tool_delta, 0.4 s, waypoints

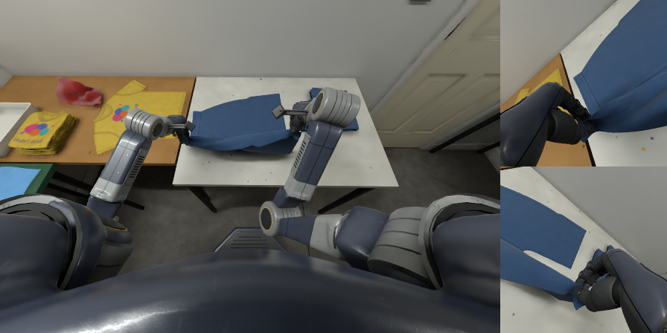R 151 450 360, 0 100 0, 0 0 100, 0, tips 18 41 123, 22 55 124, 7 51 127, -13 48 121, -28 49 109. L -258 550 404, 0 100 0, -1 0 -100, 2, tips 16 -37 125, 20 -53 126, 5 -53 126, -13 -48 122, -28 -49 110. Base. Head 0 63. Camera 1475, 0 90 44, 100 0 0

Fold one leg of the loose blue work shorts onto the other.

R503551480500500500500t501528486i498486494m499488494r500500500l500500500 L498474490500500500498t504464482i499522490m500511495r500500500l500500500 B500500500
